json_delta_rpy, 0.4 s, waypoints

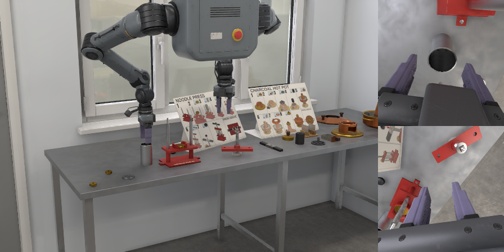R 270 -225 997, -1 0 -100, -74 -68 0, 38. L 357 152 888, 0 0 -100, -99 14 0, 80. Base. Camera -1715 1017 1529, 86 -45 -25, -47 -88 0

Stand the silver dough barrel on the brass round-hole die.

{"right": {"position": {"x": -13.2, "y": -72.4, "z": -38.7}, "rotation": {"roll": -0.1, "pitch": -0.2, "yaw": 17.0}}, "left": {"position": {"x": 0.0, "y": 0.4, "z": 0.0}}, "base": {"forward": -0.1, "left": 0.1, "turn_left": 0.0}}
